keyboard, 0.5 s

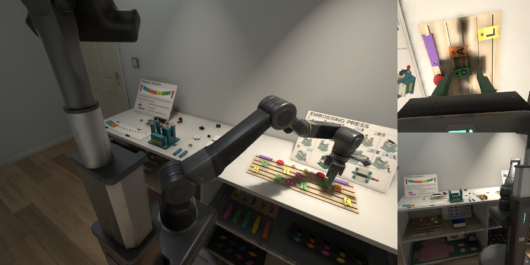R 619 598 634, 0 100 0, -56 0 -83, 57. Base. Camera 654, 1 49 87, 100 -1 0

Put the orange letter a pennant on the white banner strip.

B 0 -53 -0.1
